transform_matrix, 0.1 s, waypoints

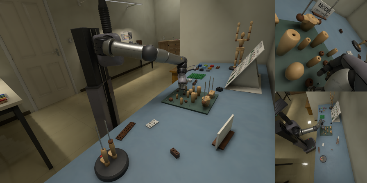R 547 -95 762, 5 -1 -100, -17 -98 0, 15, tips 13 20 105, 13 59 105, 5 36 62, -9 34 55. Base. Camera 432 -922 1143, -22 89 -40, 98 19 -12
matrix: 0.984 -0.173 0.052 0.547 -0.173 -0.985 -0.013 -0.095 0.054 0.004 -0.999 0.762; gripper: 0.015; thumb: 0.013 0.020 0.105; index: 0.013 0.059 0.105; middle: 0.005 0.036 0.062; ring: -0.009 0.034 0.055
base: 0.000 0.000 0.000

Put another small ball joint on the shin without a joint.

matrix: 0.983 -0.172 0.057 0.547 -0.172 -0.985 -0.011 -0.093 0.058 0.001 -0.998 0.760; thumb: 0.013 0.020 0.104; index: 0.012 0.059 0.105
